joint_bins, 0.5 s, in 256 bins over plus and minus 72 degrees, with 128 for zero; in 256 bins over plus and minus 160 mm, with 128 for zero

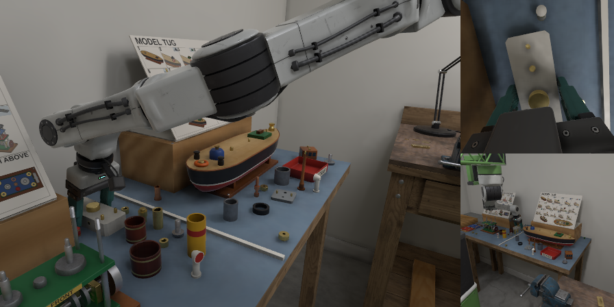R joints -48 67 96 54 -75 -58 2, 942 135 22, 25 -5 -97, -21 -98 0, 66. Torso joints 553. Base. Camera 466 618 376, 29 -90 -32, -95 -31 3

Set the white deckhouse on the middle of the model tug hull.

128 128 128 128 128 128 128 138 128 128 128 128
